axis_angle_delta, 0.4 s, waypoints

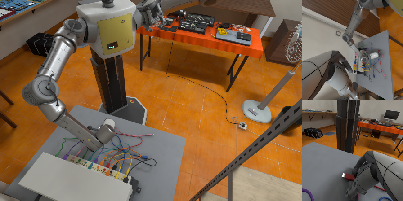R 411 -315 4, -34 -28 -90, -59 80 -3, 11, tips 16 31 122, 18 70 123, 6 47 80, -11 44 71. L 445 30 567, 50 0 -86, 13 99 8, 16, tips 16 -28 122, 17 -74 124, 7 -47 80, -11 -44 71. Base. Camera 998 -435 923, -50 42 -76, 60 80 4

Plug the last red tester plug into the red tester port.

right position: 0.0 0.0 -0.2; rotation: -0.29 -0.95 0.11 0.1; gripper: 0.6; thumb: 0.1 0.5 0.0; index: 0.0 -0.4 0.1; middle: 0.0 0.0 0.0; ring: 0.0 0.0 0.0
left position: 0.0 0.0 0.0; rotation: 0.30 0.34 0.89 0.8; gripper: 1.3; thumb: 0.0 -0.3 -0.1; index: 0.0 0.3 -0.1; middle: 0.0 0.0 -0.1; ring: 0.0 0.0 -0.1
base: 0.0 0.0 0.0
